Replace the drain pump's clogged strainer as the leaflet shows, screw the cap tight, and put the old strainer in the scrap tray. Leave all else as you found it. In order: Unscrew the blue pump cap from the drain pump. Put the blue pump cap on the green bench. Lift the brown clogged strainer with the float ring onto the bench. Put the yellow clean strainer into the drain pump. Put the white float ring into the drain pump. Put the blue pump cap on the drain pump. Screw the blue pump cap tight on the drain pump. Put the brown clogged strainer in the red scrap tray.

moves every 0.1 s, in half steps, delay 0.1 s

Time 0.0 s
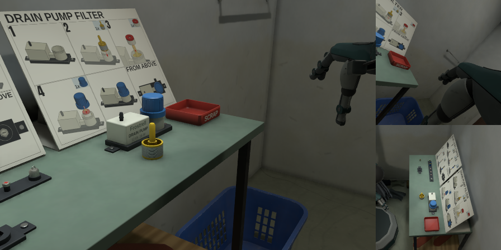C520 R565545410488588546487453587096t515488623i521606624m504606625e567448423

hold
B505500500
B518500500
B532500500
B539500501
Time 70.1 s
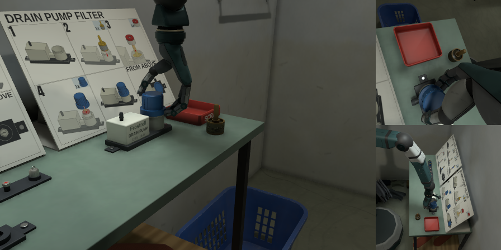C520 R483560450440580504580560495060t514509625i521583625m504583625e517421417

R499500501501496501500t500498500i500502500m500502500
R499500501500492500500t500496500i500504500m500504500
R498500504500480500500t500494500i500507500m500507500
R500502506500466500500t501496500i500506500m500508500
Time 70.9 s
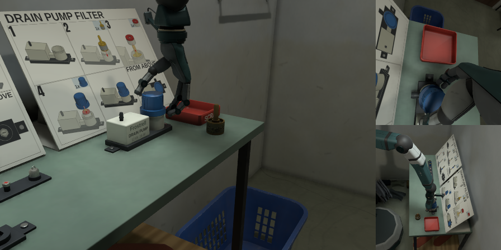C520 R482560451448580470569560540073t515503625i521591625m504591625e519424419

R490500507500404500500
R490500507500404500500
R488500505500402500500
R487500504500400500500
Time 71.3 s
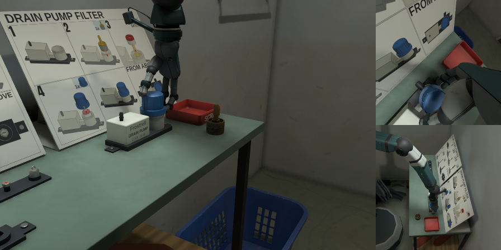C520 R481560452479580444528560575073t515503625i521591625m504590625e519428419

R486500500500400500500
R486500497500400500500
R486500494500398500500
R488500492500396500500
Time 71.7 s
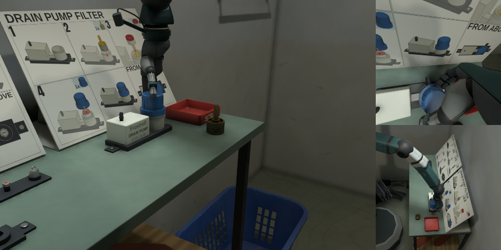C520 R480560451522580444471560574073t515503625i521591625m504590625e517433418

R489500491500396500500
R492500488500394500500
R493500487501396501500
R498500486500400500500
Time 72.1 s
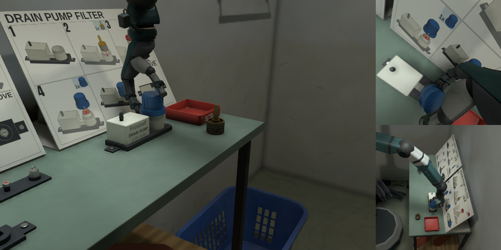C520 R480560450554580474428560535073t515503625i521591625m504590625e514435415

R498500489500416500500
R500500492500436500500
R500500497500464500500
hold
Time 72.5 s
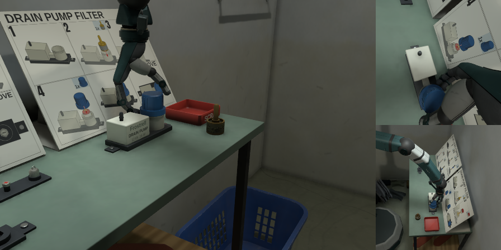C520 R479560450560580502420560498073t515503625i521591625m504590625e512434413

hold
hold
Rt500504500i500494500m500495500
hold
Rt500504500i500494500m500495500
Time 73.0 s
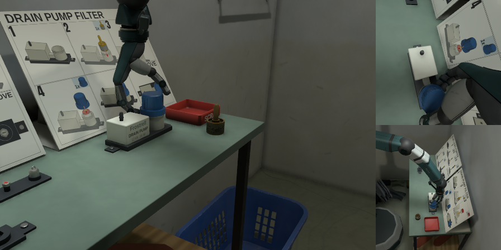C520 R479560450560580502420560498066t515506625i521587625m504586625e512434413

Rt500504500i499500500m500495500
Rt500505500i500496500m500499500
Rt501517499i499488499m500495499
Rt502528496i499480498m500491498
Rt502532495i499478498m500489498
R501500501500512500500t502533494i500477497m500488498
R501502504500534500500t502533494i500477497
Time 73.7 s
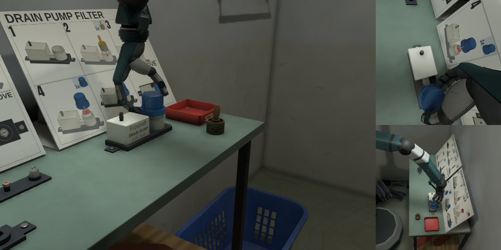C520 R479560450560580500420560500060t515509624i521584625m504583625e512434413

R503502509500560500500
R504502510499584499500m501489499
R507502513499598499500
R509502513500604500500
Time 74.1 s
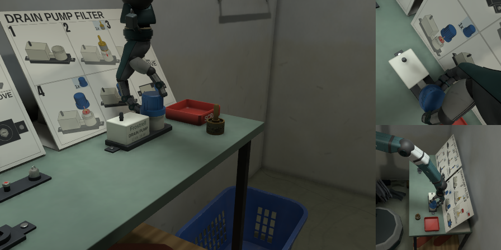C520 R479560451551580469432560541060t514509624i522584625m504583625e514435415

R510502510500606500500
R512502508499606499500
R514502506499604499500
R514502503499602499500t505533494i498478497
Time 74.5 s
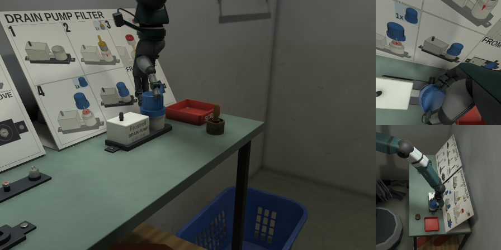C520 R480560452516580442478560577059t514509624i522583625m504583625e517432418

R514502500499602499500
R514502498500600500500
R513502496500600500500
R513500493499598499500
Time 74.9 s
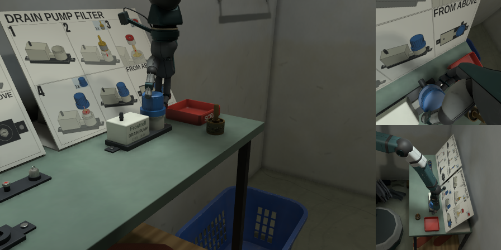C520 R482560452473580446534560573059t515509625i521584625m504583625e519427419

R512500492497598500500
R507500490499596499500
R506500489499594499500
R503500489500592500500
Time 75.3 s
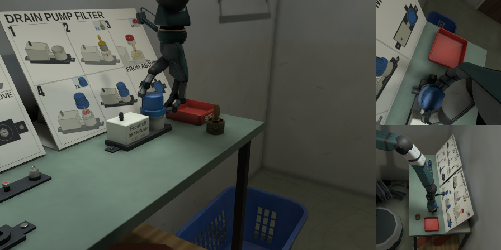C520 R483560451445580475572560534059t515509625i521584625m504583625e518423419

R502500490500582500500
R500500492500566500500
R499500496500542500500
R499500499500520500500
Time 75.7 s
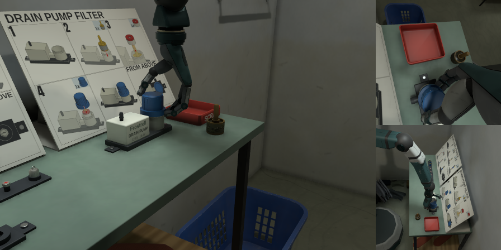C520 R483560450440580502580560496059t515509625i521584625m504583625e517422417

hold
hold
R499500501501498501500t503525496i499483498m500492498
R500500503501496501500t501509500i500494500m500497500
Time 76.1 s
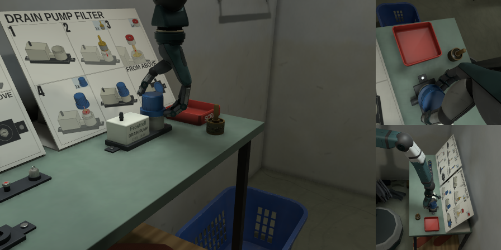C520 R483560450440580503580560494059t515509625i521584625m504583625e516422417

R500500503501496501500t500499500i500501500m500501500
R499500501501494501500t500497500i500503500m500503500
R498500504501482501500t500496500i500504500m501505500
R500500506500464500500t500494500i500506500m501507500
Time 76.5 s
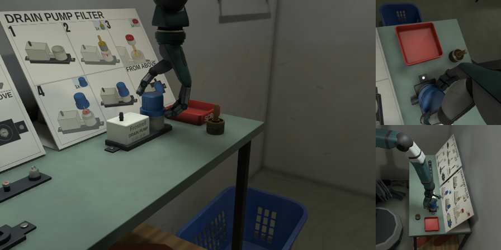C520 R483560450440580500580560500067t515506625i521588625m504587625e517422417

R498502507500440500500t500496500i500505500m501506500
R495502510500420500500t500499500i500501500m500503500
R494500511500410500500m500499500
R493500510500406500500t500501500
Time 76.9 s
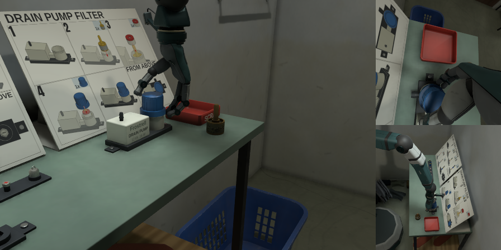C520 R482560451448580470569560540074t515502625i521591625m504591625e519424419

R491500508500406500500
R488500508500404500500
R488500505501402501500
R487500501500400500500
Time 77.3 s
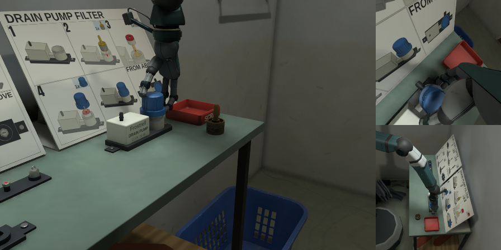C520 R481561452479580444528560575073t515503625i521591625m504590625e519428419

R486498500500400500500
R485500498500398500500
R487500495501396501500
R488500492500396500500
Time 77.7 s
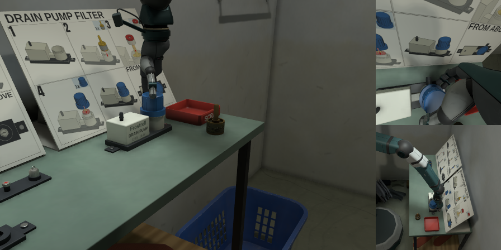C520 R480560451522580444471560574073t515503625i521591625m504590625e517433418

R490500490500396500500
R492500488500396500500
R493500487500396500500
R496500487500400500500
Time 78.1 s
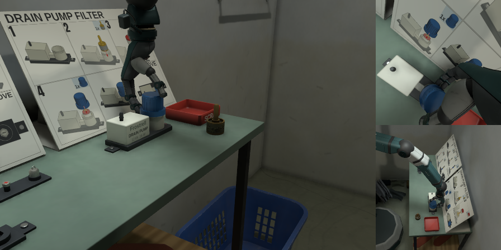C520 R479560450554580474428560535073t515503625i521591625m504590625e514435415

R499500487500416500500
R500500492500438500500
R500500497500464500500
hold
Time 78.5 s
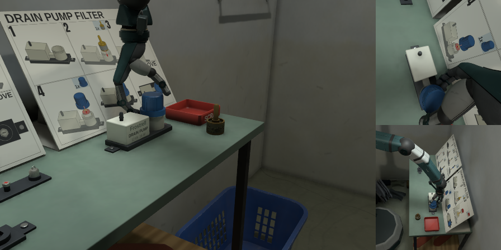C520 R479561449560580501420560498073t515503625i521591625m504590625e512434413

hold
hold
R501500499t500504500i500495500m500495500
hold
Rt500504500i500495500m500495500
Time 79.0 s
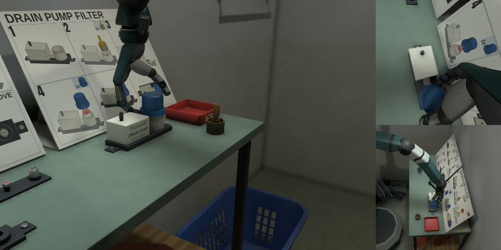C520 R479561449560580502420560498066t515506625i521587625m504587625e512434413

Rt500504500i500499500m500501500
Rm500501500
Rt500510500i499492500m500496500
Rt501521498i499484499m500490499
Rt502531495i499478497m500487498
R500500503500512500500
R500500506500534500500t502532494i499478497m500486498
R501502510500560500500m500487498
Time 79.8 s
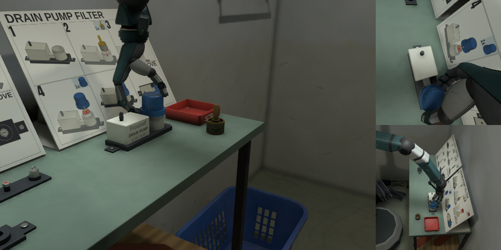C520 R479560449560580498420560503060t515509625i521583625m504585625e512434413

R504502513500584500500
R507502513499598499500t502532494
R509502513499604499500
R511502512500604500500
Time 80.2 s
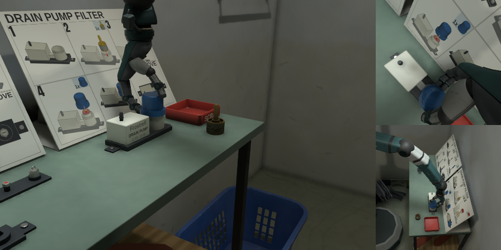C520 R479560450548580464436560548059t515510625i521583625m503584625e515435416

R514502509500604500500
R514502506499604499500
R515502505499604499500
R517502501499602499500
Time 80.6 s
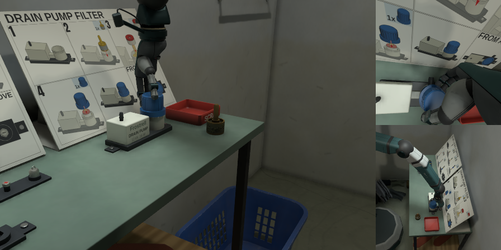C520 R480560452511580441485560579059t515510625i522583625m503584625e518431418

R517502498499600499500
R514502495499600499500
R514502492499598499500
R513502491499596499500
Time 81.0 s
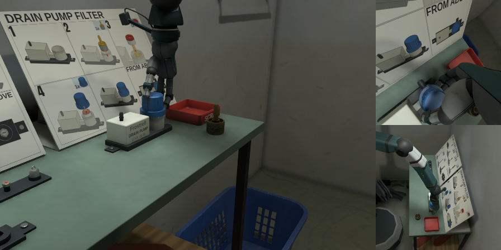C520 R482561452469580449541560569059t516510625i522583625m503584625e519426419

R510502488499596499500
R507502488499594499500
R506502486499592499500
R505500487500582500500t500532494m502489498
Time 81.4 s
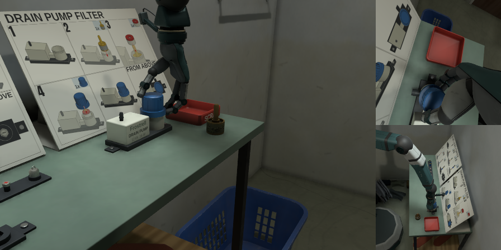C520 R483561451443580479575560527059t516509625i522583625m503584625e518423418

R502500490500566500500
R500502492500542500500
R499500496500520500500
hold
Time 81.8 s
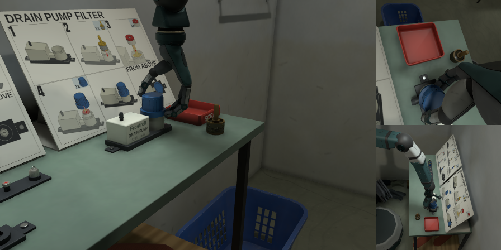C520 R483561450440580504580560495059t515509625i522583625m505584625e516422417

hold
R499502499501496501500t500524497i499485499m500491499
Rt500508500i500495500m500497500
R500500500501494501500t500499500i500501500m500501500
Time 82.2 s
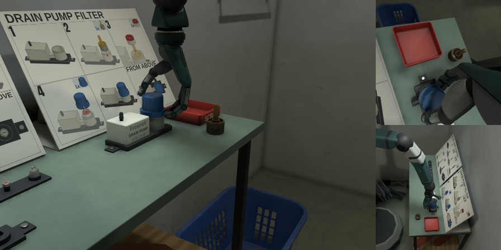C520 R483561450440580504580560494060t515509625i522583625m504584625e517422417

R500500500501492501500t500497500i500503500m500503500
R499500501500480500500t499496500i500505500m500505500
R497500506500464500500t499494499i499507500m500508500
R497500508500440500500t499496500i499505500m500504500
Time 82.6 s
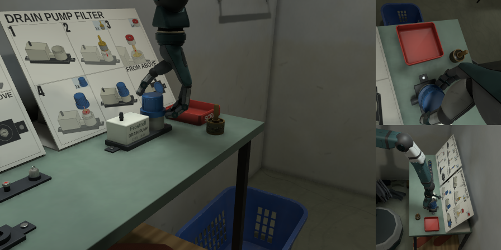C520 R483561450440580497580560503068t515505625i522588625m504589625e517423417

R495500513501420501500t500499500i499502500m500501500
R494500511501410501500t500501500i500499500m500498500
R493500510500408500500
R491500508500406500500
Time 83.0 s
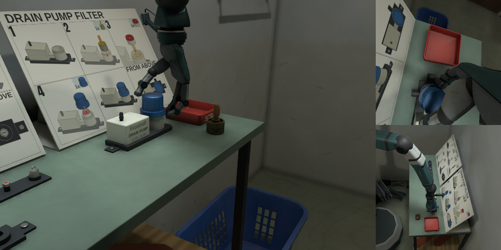C520 R482561451450580466566560545073t515503625i521591625m504591625e519425419

R488500508500402500500
R487500507500402500500
R486500502500400500500
R486498500500400500500
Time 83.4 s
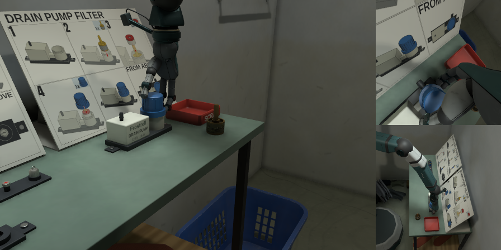C520 R481561452484580442521560577072t515503624i521590625m504590625e519430419

R486500497500398500500
R487500495501396501500
R489500491500396500500
R489500491500396500500
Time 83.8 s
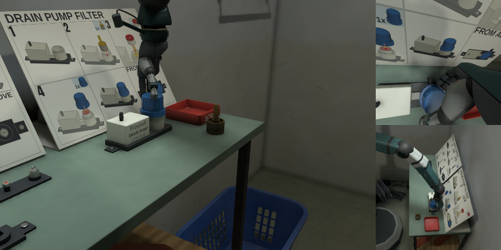C520 R480561451527580446464560571072t515503624i521590625m504590625e516434417

R492500488500396500500
R493500487500396500500
R496500487500400500500
R498500489500416500500
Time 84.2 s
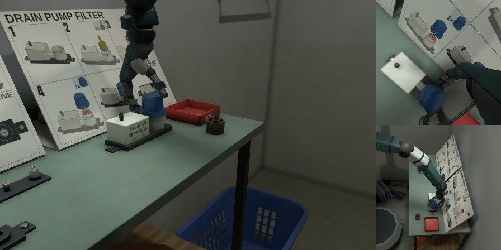C520 R479561450556580479425560528072t515503624i521590625m504590625e513435414

R500500492500438500500
R502500496500464500500
hold
hold
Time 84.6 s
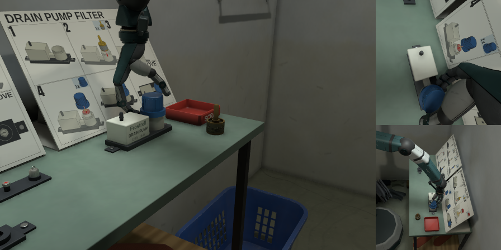C520 R480561449560580502420560498072t515503624i521590625m504590625e512434413

hold
Rt500505500i500495500m500495500
hold
Rt500505500i500495500m500495500
Rt500504500i499500500m500501500
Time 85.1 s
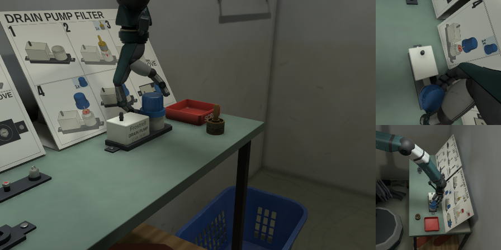C520 R479561449560580502420560498065t515507624i521587625m504587625e512434413

Rt500505500i500496500m500498500
Rt500507500i500495500
R501500501500512500500t500507500i500493500m500496500
R501500504500536500500t500508500m500495500
R501500510500564500500t501509500i500493500
R504500513500588500500m500495499
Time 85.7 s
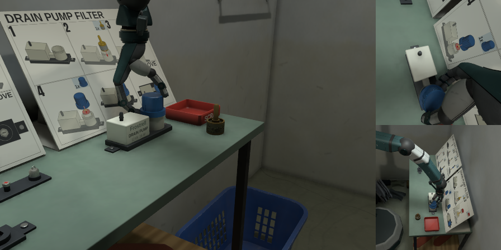C520 R479561449560580492421560511062t514509624i521585625m504586626e513435413

R507500513500602500500
R509500513500608500500t501509500i499493500
R511500512500608500500
R514500509500608500500
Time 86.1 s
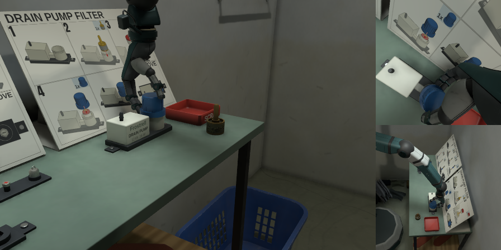C520 R480561451539580454448560561062t515509625i522585625m504586625e516434417

R514500506500608500500
R514500503500608500500
R516500499500606500500
R516500496500604500500t501510500
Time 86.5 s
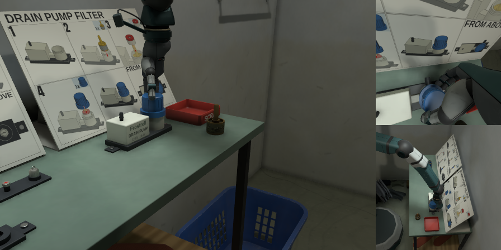C520 R481561452496580440505560580062t515509625i521585626m504585625e519430419

R514500495500602500500
R513500493499600499500
R510500490499598499500
R509500489500592500500t500511499i499492500
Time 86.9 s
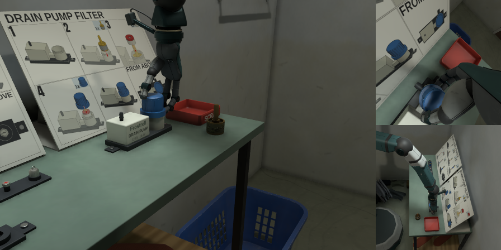C520 R482561451457580458557560556061t516509625i521585626m504585625e519425419

R507500490500580500500
R505500490499562499500
R503500492499550499500
R502500493500544500500t504512499
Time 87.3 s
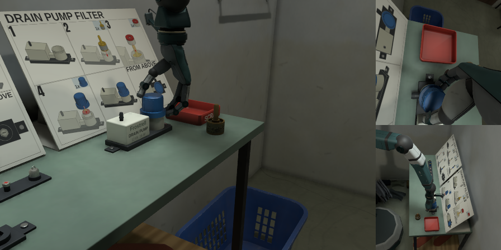C520 R483561451442580485577560520061t513509624i522584626m504585625e518423418

R500500492500542500500
R500500492499542499500t507513499i498492499m500496500
R499502493499532499500
R499502496499516499500
